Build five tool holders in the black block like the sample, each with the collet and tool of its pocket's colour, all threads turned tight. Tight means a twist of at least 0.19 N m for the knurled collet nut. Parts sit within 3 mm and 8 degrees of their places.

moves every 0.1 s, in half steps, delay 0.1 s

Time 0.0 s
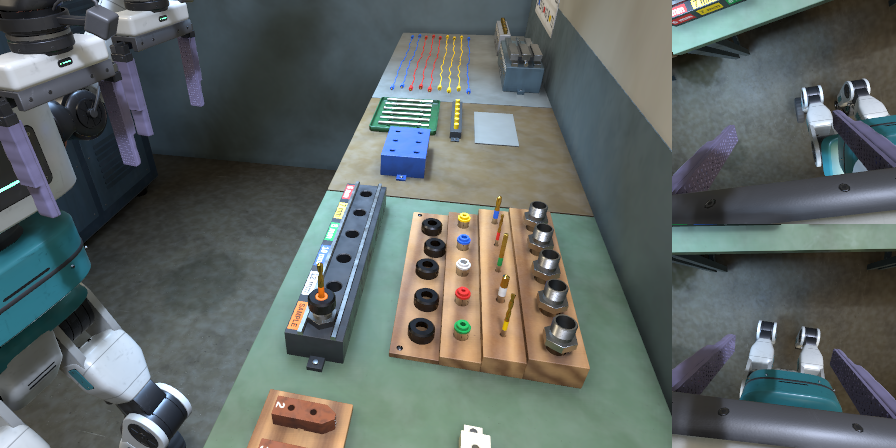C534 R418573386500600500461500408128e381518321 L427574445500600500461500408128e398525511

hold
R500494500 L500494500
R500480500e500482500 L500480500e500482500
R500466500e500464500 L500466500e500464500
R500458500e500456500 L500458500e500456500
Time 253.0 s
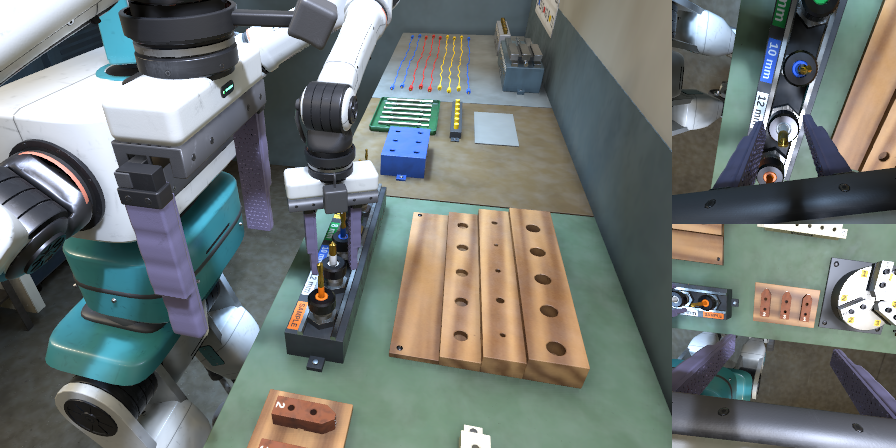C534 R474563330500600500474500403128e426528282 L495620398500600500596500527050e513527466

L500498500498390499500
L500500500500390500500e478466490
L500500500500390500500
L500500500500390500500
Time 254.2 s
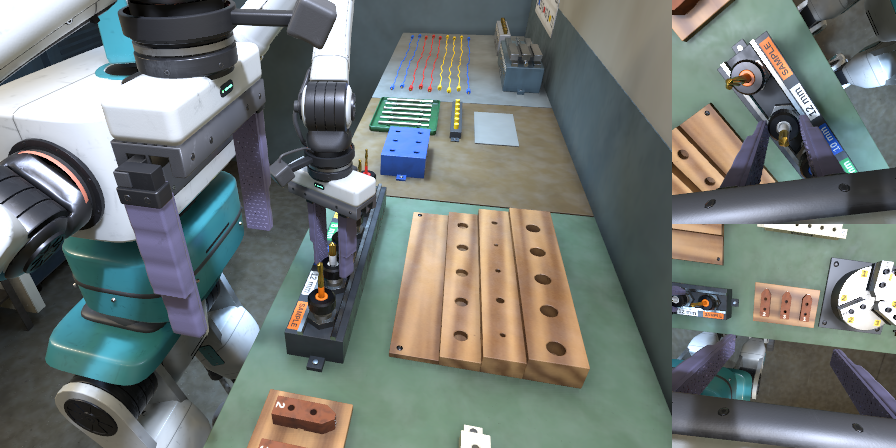C534 R474563330500600500474500403128e426528282 L495620398500600500423500563041e498507458

L500500500500500500500
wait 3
L500500500500546500500
L500500500500594500500
L500500500500610500500
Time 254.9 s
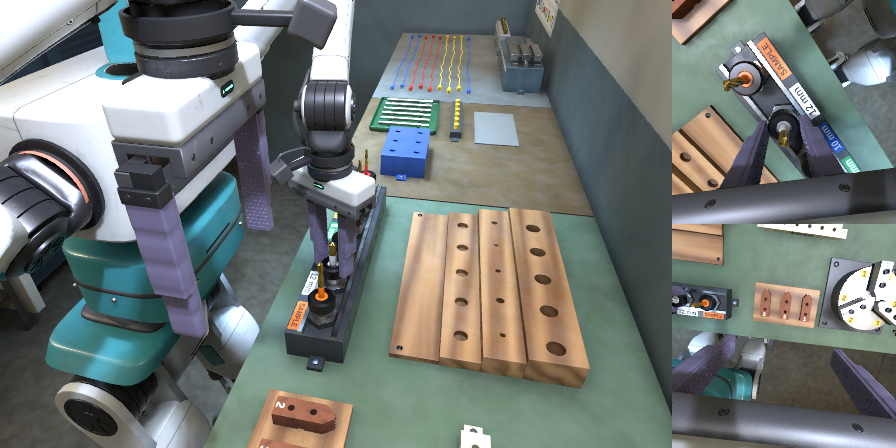C534 R474563330500600500474500403128e426528282 L495620398500600500432500573041e499509459

L500500500500610500500
L500500500502610501500
L500500500502612501500
L499500502500612500500
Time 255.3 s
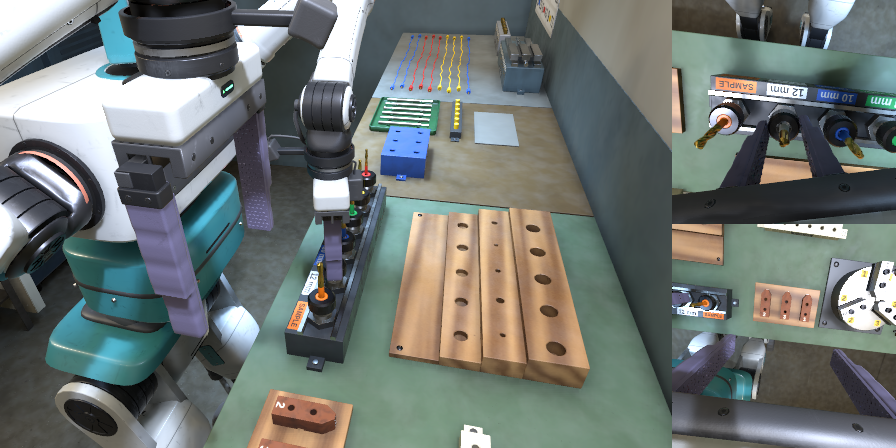C534 R474563330500600500474500403128e425528282 L495620398501600500508500600041e506517463

L499502502500610500500e518530512
L499500502502610501500
L499500502502612501500
L499500502500612500500e514526505
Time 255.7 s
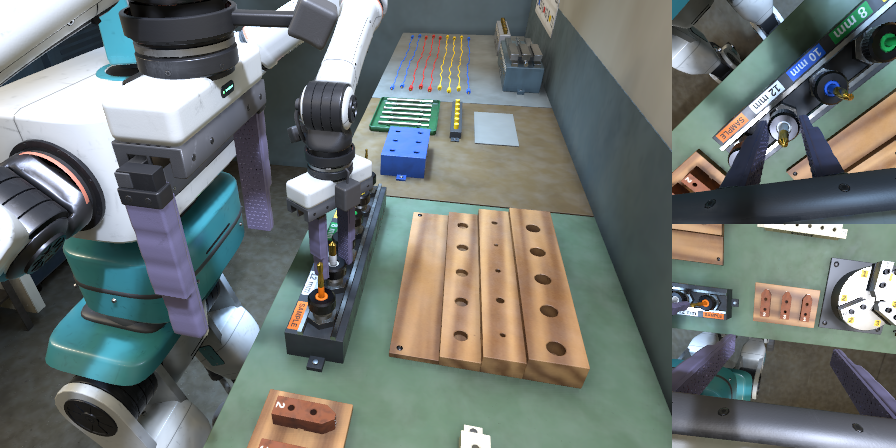C534 R474563330500600500474500403128e426528282 L495620398500600500579500561041e511524466

L499500502500610500500
L500500500501610498500
L502502501501612498500
L502502501500612500500
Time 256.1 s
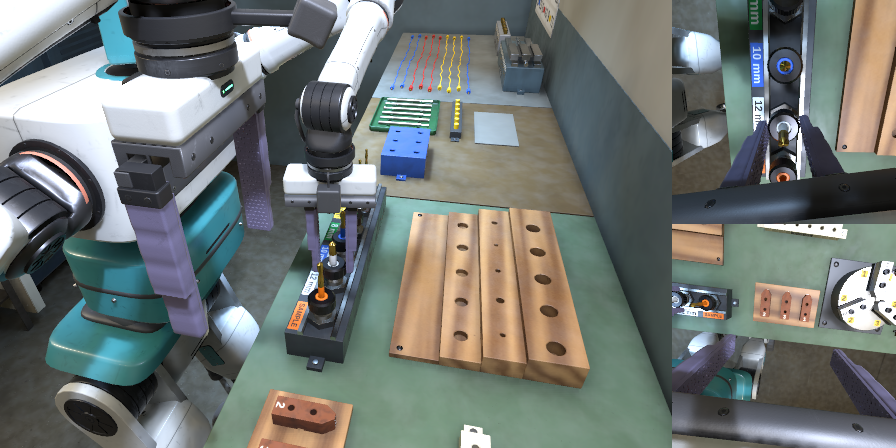C534 R474563330500600500474500403128e426528282 L495620398500600500598500483041e514530467

L502502501500610500500e508520503
L502502501500610500500
L502502501501612498500
L502502501500612500500
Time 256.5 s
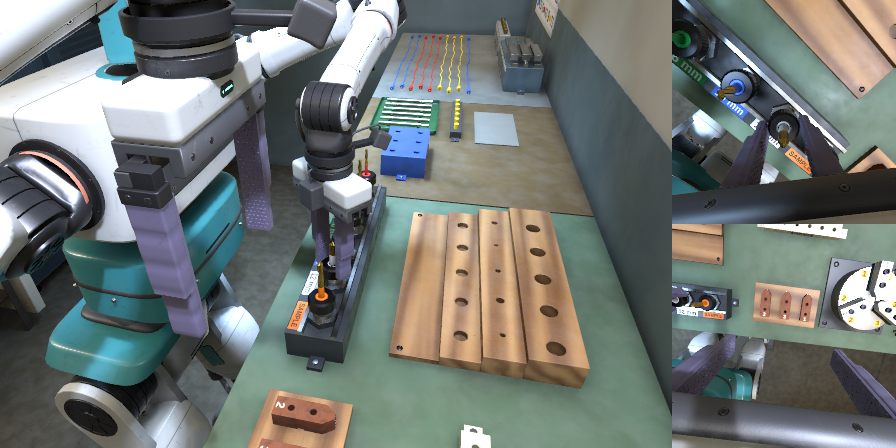C534 R474563330500600500474500403128e426528282 L495620398500600500553500415041e517536468

L502500501500612500500e506518502
L503502499500610500500
L503502499500610500500
L503502499500612500500e504516501
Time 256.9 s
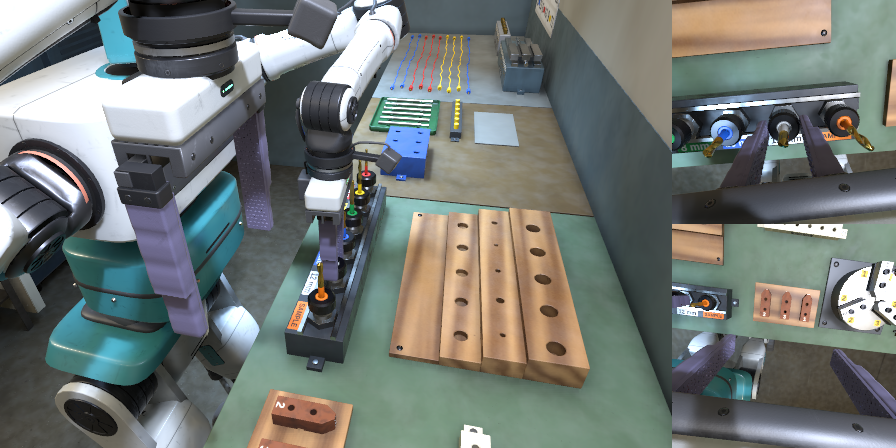C534 R474563330500600500474500403128e426528282 L495620398500600500473500404041e518540469

L501500498498612499500
L501500498498610499500
L501500498500604500510
L501500498500566500508
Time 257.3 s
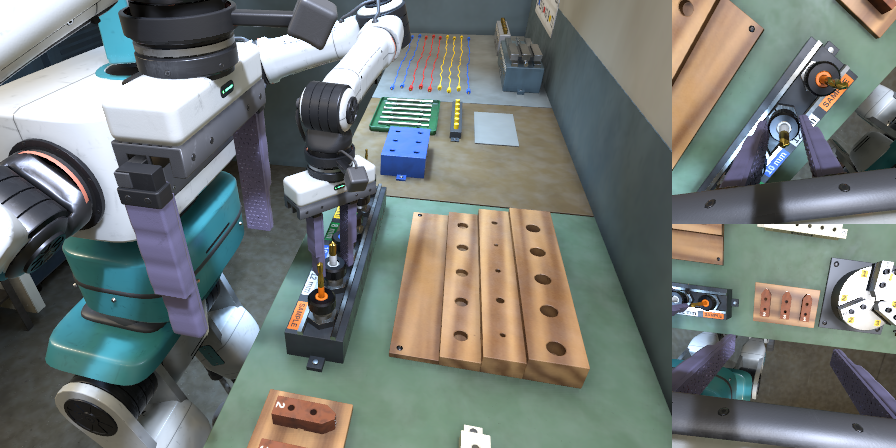C534 R474563330500600500474500403128e426528282 L495620398500600500410500456041e519544469

hold
hold
hold
L500502500500500500500
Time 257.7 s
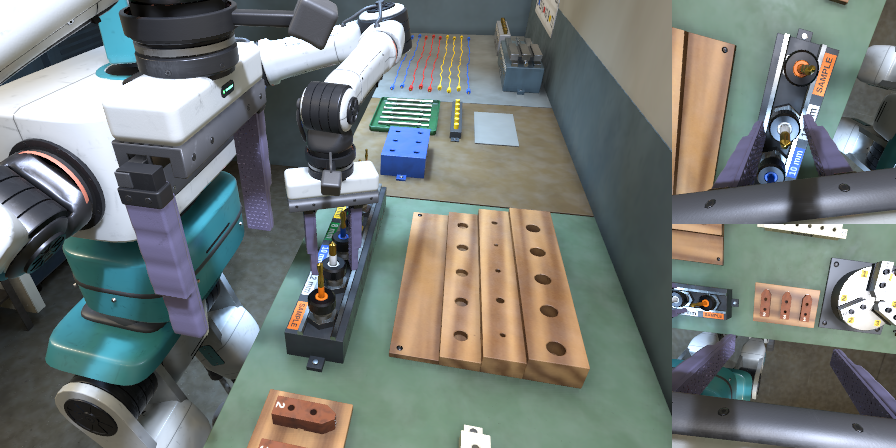C534 R474563330500600500474500403128e426528282 L495620398500600500401500483050e520546469

hold
hold
hold
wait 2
L500498500500454500500e497488501
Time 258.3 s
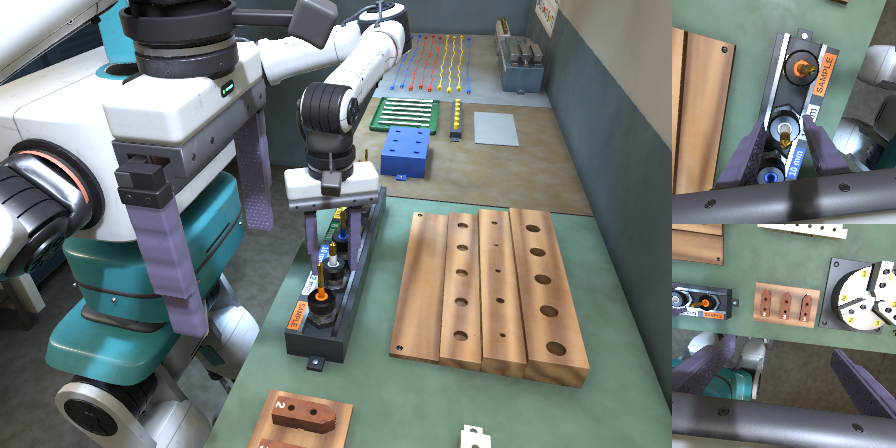C534 R474563330500600500474500403128e426528282 L495621398500600500401500483049e520546469

L500498500500408500500
L500500500500390500500
L500502500500388500500e496482499
L500500500500390500500
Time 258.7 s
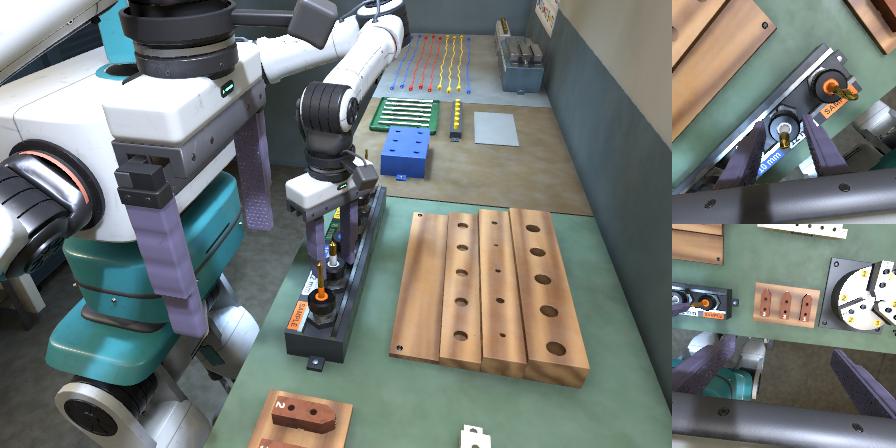C534 R474563330500600500474500403128e426528282 L495621398500600500440500420049e519543469

L500498500500390500500e493476500
L500500500500388500500
L500500500498388499500
L500500500498390499500e493478500
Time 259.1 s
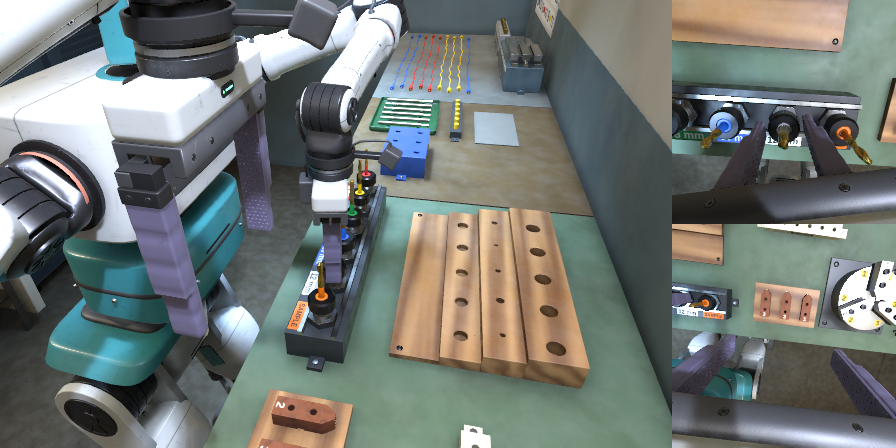C534 R474563330500600500474500403128e426528282 L495621398500600500508500400049e518539468

L500500500499390502500
L500500500499390502500
L500500500500390500500e491474496
L500500500500390500500
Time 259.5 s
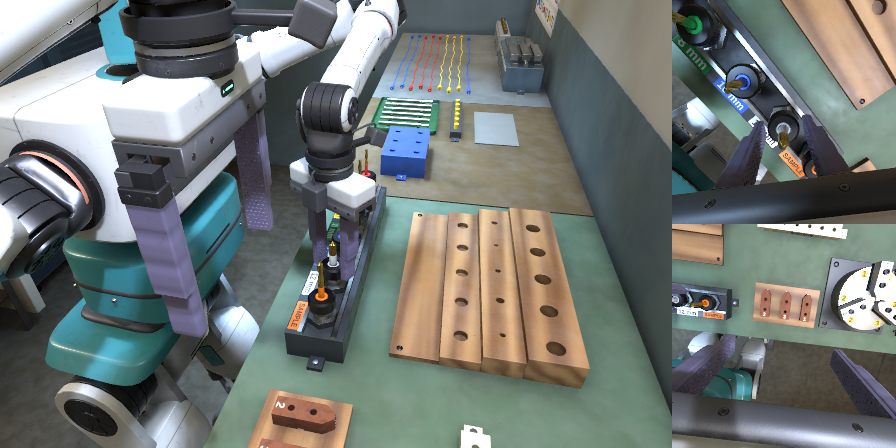C534 R474563330500600500474500403128e426528282 L495621398500600500579500439049e516535468

L500500500500388500500
L498500499500388500500e488472497
L500500500500390500500
L500498500500390500500
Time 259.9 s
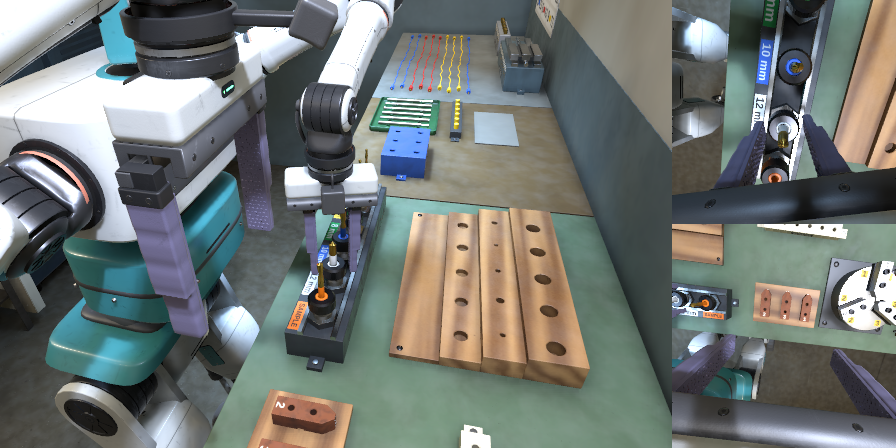C534 R474563330500600500474500403128e426528282 L495621398500600500598500518049e514529467

L500500500500390500500e483468493
L500500500500390500500
L500500500500388500500
L500500500500388500500
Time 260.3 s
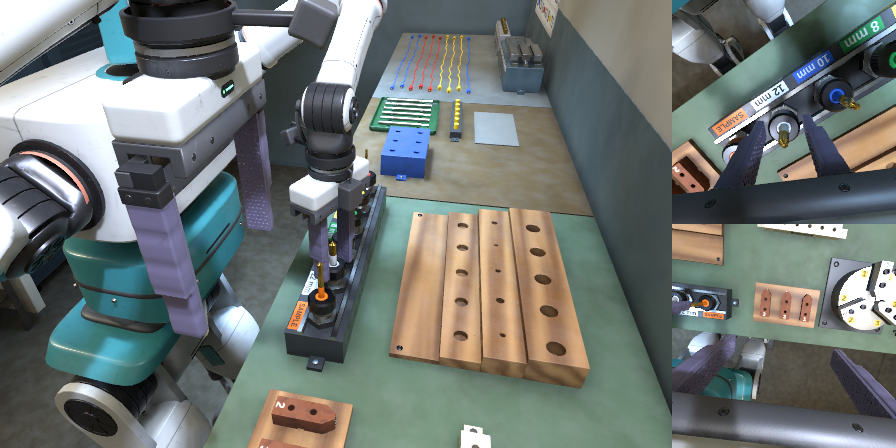C534 R474563330500600500474500403128e426528282 L495620398500600500553500585049e510522465

L500500500500390500500
L500500500500390500500e471462485
L500500500500396500483
L500500500500434500500
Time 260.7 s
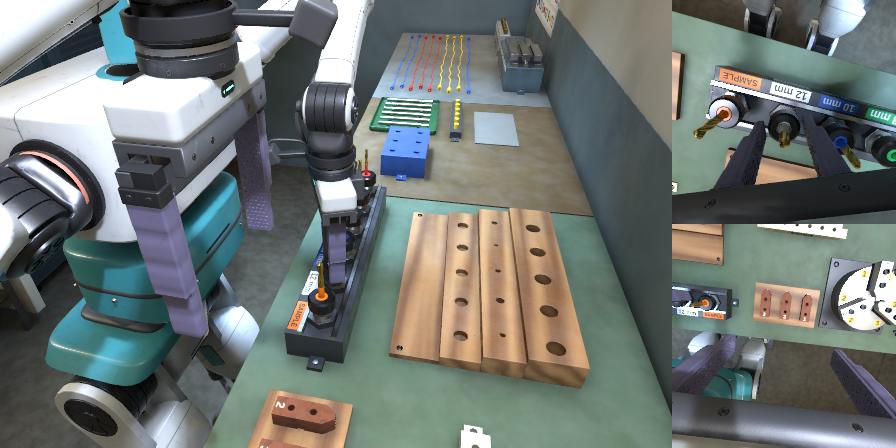C534 R474563330500600500474500403128e426528282 L495621398500600500473500596049e505516463

L500500500500474500500
hold
hold
hold
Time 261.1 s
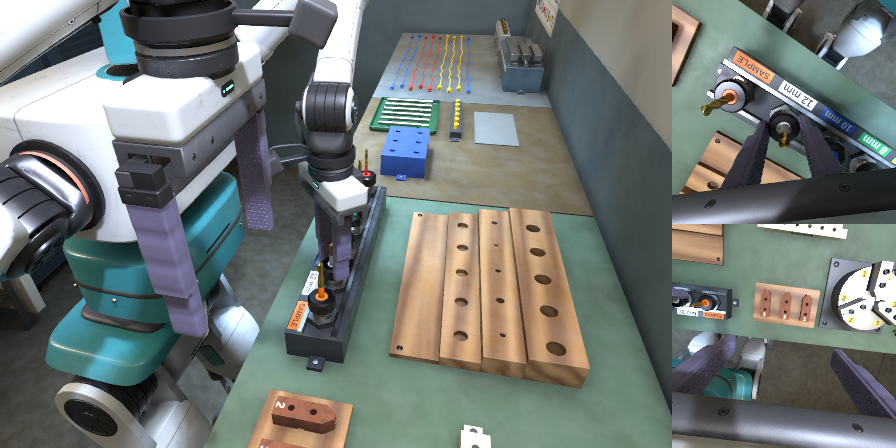C534 R474563330500600500474500403128e426528282 L495621398500600500454500589041e503513461

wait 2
L500500500500544500500
L500500500500590500500
L500500500500606500500
L500500500500608500500
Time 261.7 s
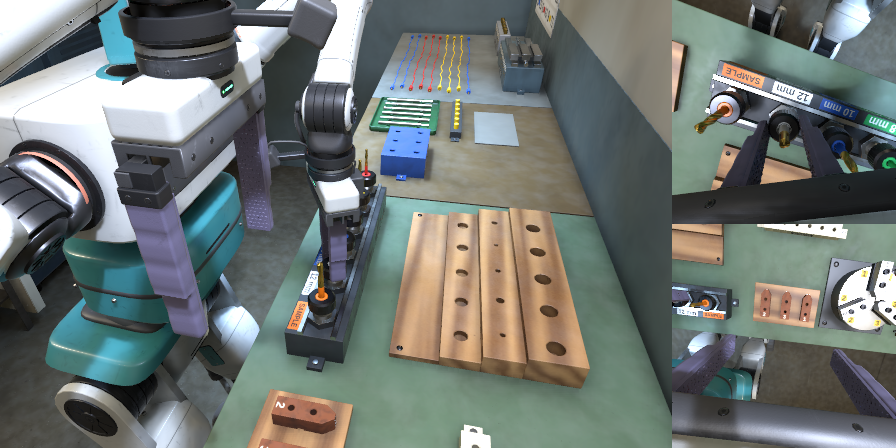C534 R474563330500600500474500403128e426528282 L495621398500600500485500599041e505516462

L500500500500608500500
L500500500500608500500e518528512
L500500500500608500500
L500500500500608500500
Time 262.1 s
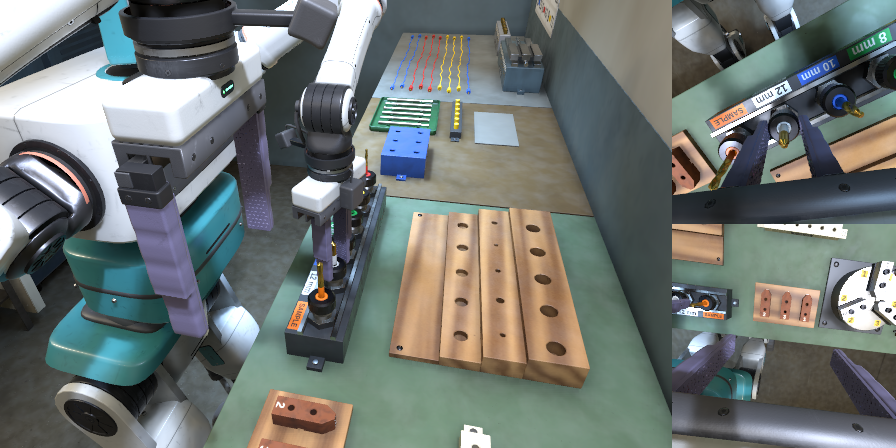C534 R474563330500600500474500403128e426528282 L495621398500600500569499572040e511524465

L500500500499606502490
L500500500500606500500e513524509
L500500500500608500500
L500500500500608500500
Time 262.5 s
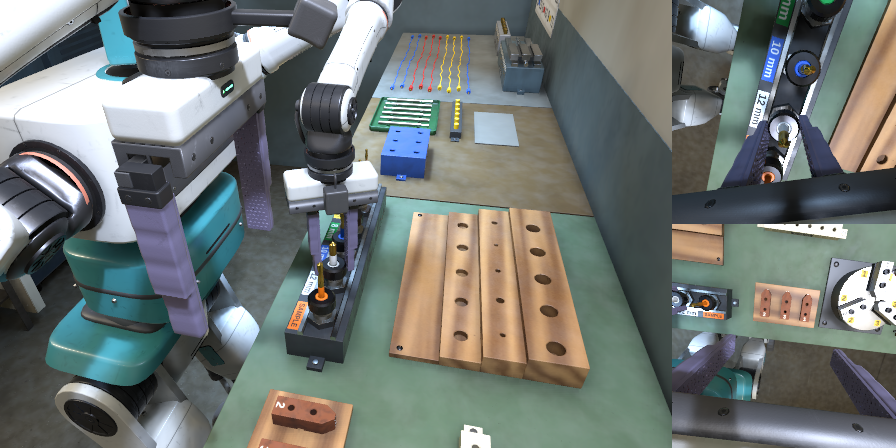C534 R474563330500600500474500403128e426528282 L495621398500600500599500510040e514529467

L502500501500608500500e509522504
L502500501500608500500
L502500501500608500500
L502500501501608498500
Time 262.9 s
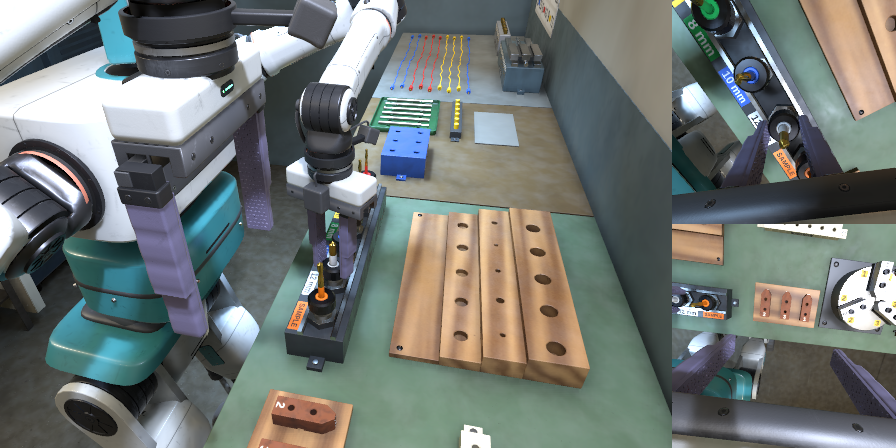C534 R474563330500600500474500403128e426528282 L495621398500600499576500435040e516534468

L502500501501608498500e506516499
L502500501501608498500
L502500501500608500500
L502500501500606500500
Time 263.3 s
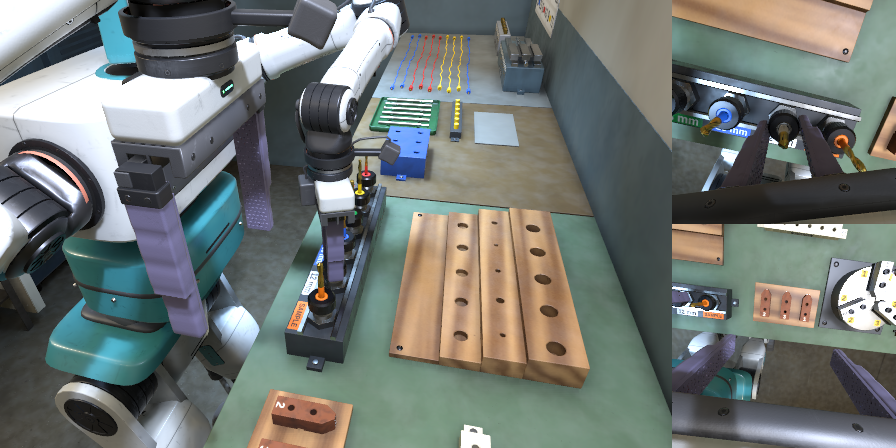C534 R474563330500600500474500403128e426528282 L495621398500600500495500400040e518541469

L501500498501592498500e504512498
L501500498501580498500
L500500500501574498500
L499500502500574500490
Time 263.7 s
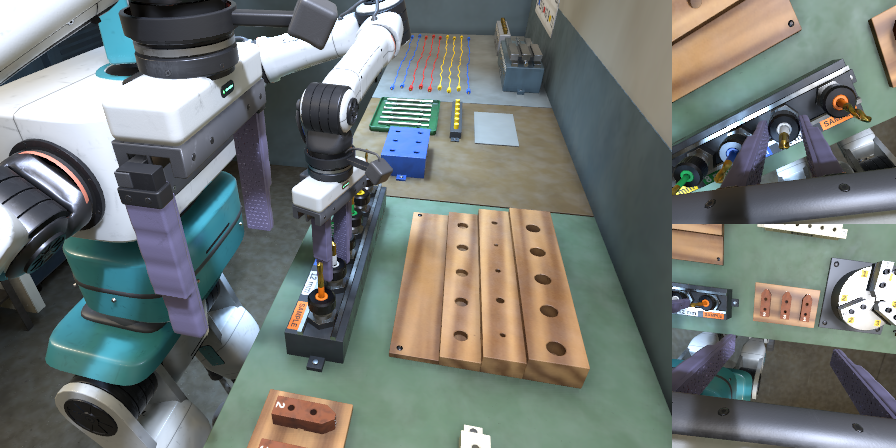C534 R474563330500600500474500403128e426528282 L495621398500600500441500419041e519543469

L499500502500574500500e502508501
L499500502500570500500
L499500502501544498500
hold
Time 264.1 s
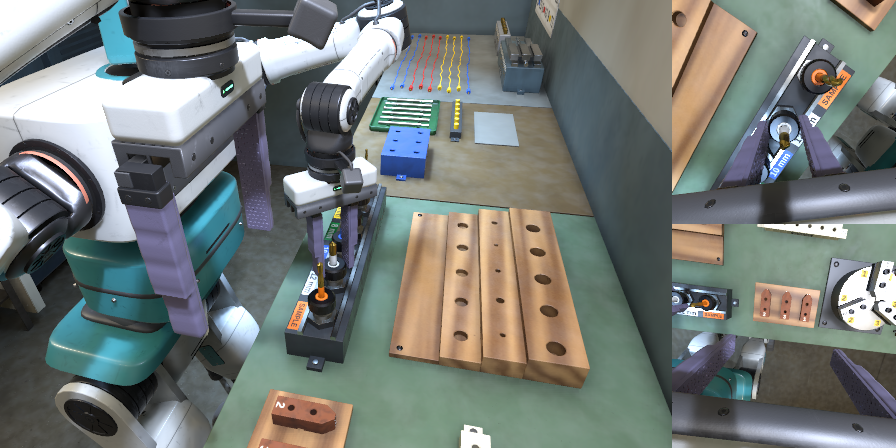C534 R474563330500600500474500403128e426528282 L495621398500600500409500459041e519545469

L500500500500506500500
hold
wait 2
L500500500500502500514
hold
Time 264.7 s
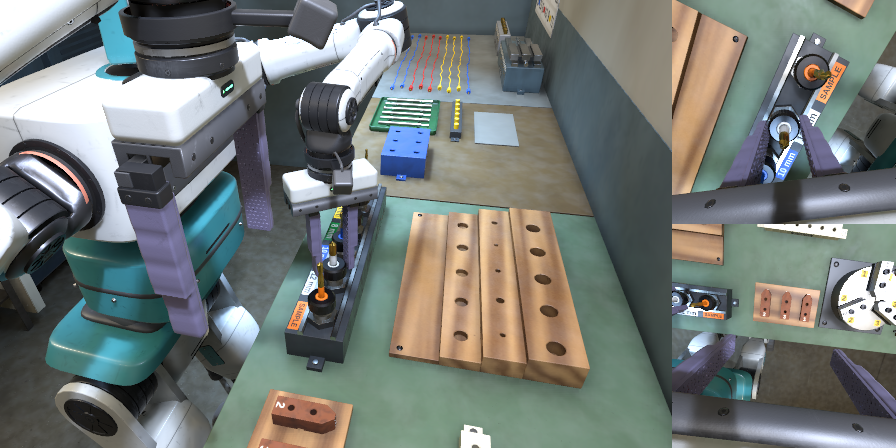C534 R474563330500600500474500403128e426528282 L495621398500600500406500466041e519545469

hold
hold
hold
hold
L500490500500496500500
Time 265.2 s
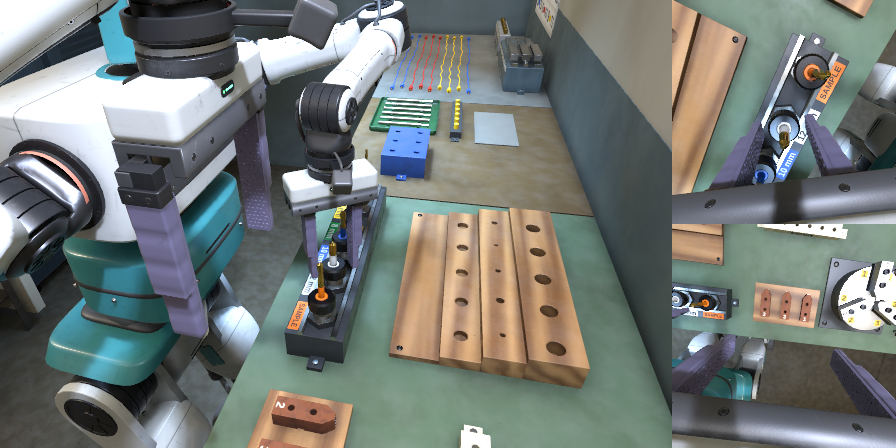C534 R474563330500600500474500403128e426528282 L495621398500600500406500467055e519545469

L500472500500490500500
L500450500500480500500
L500428500500470500500
L501416498500464500500e482448505
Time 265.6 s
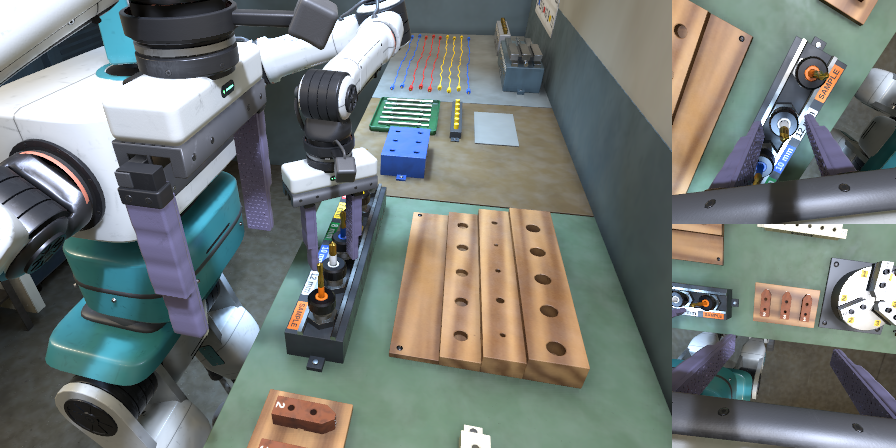C534 R474563330500600500474500403128e426528282 L495615398500600500409500459055e519542470

L503414499502462501500e481448504
L515420496502462501500e483456503
L534430492500464500500e486466503
L551438489500464500524e488474499
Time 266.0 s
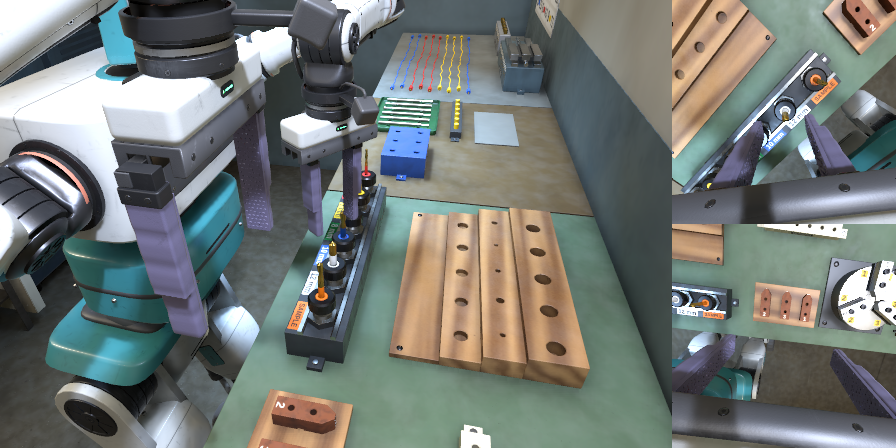C534 R474563330500600500474500403128e426528282 L496596398500600500424500435055e515532471

L561444485500464500500e490480493
L558452486500468500500e491482489
L546464490500476500500
L529478493500484500500
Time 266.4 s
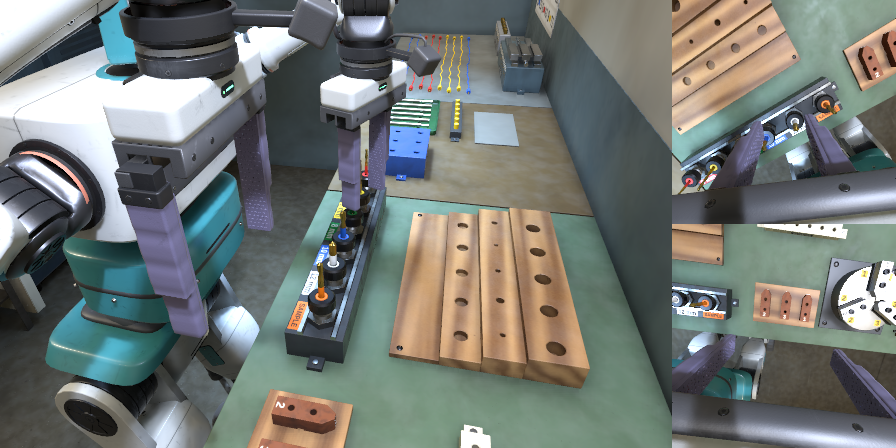C534 R474563330500600500474500403128e426528282 L508584395500600500443500418055e513527469

L512492496
hold
hold
hold
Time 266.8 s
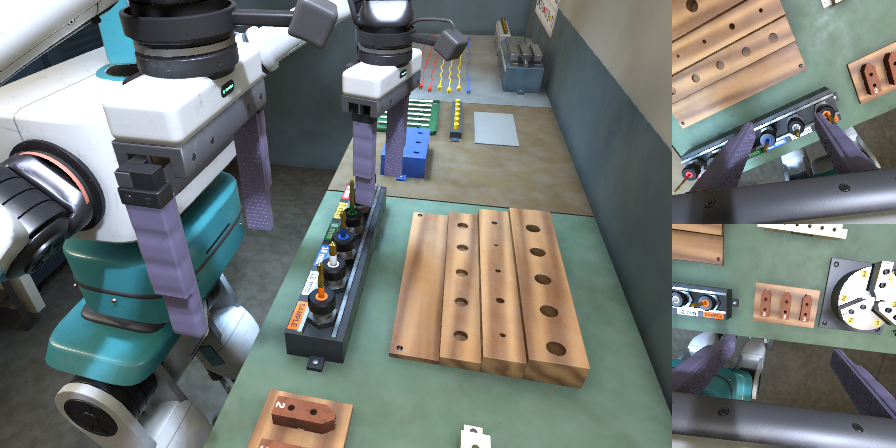C534 R474563330500600500474500403128e426528282 L512581394499600500449500414079e512526468

hold
hold
hold
hold
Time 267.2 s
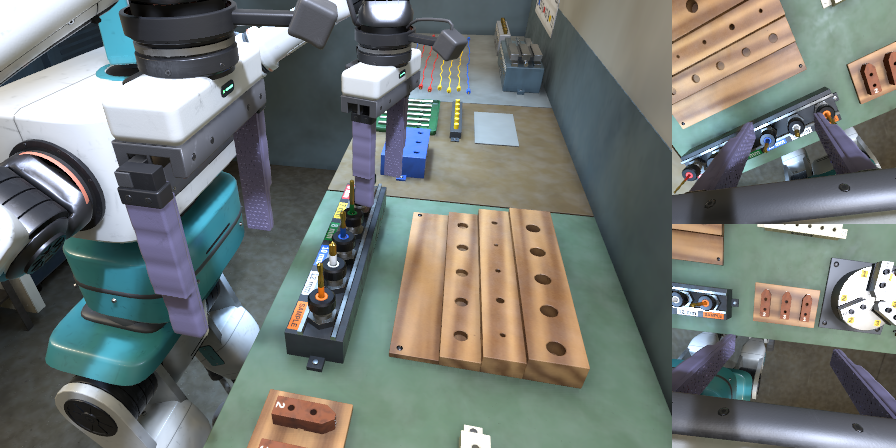C534 R474563330500600500474500403128e426528282 L512581394500600500449500414079e512526468

hold
hold
hold
hold
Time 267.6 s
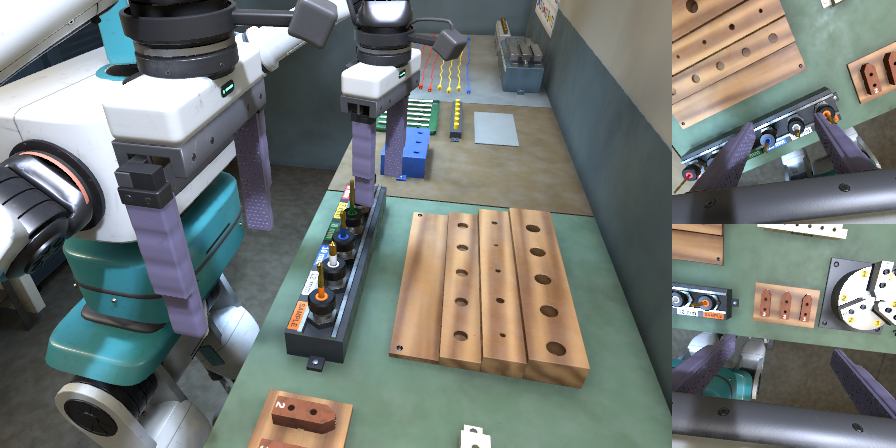C534 R474563330500600500474500403128e426528282 L512581394500600500449500414079e512526468

done
